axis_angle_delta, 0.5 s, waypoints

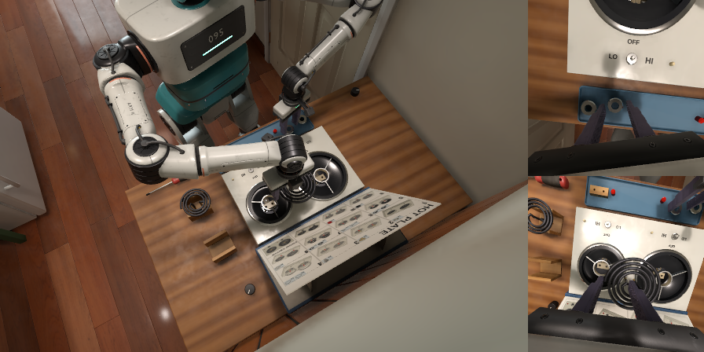R 517 -81 934, 0 0 -100, 21 98 0, 58. L 318 134 817, 0 0 -100, 3 -100 0, 48. Base. Camera 713 -324 1809, -29 24 -93, 67 75 -1

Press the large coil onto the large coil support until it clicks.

right position: 1.3 11.0 -1.4; rotation: 0.30 -0.34 -0.89 1.1; gripper: 4.8
left position: 0.0 0.0 0.0
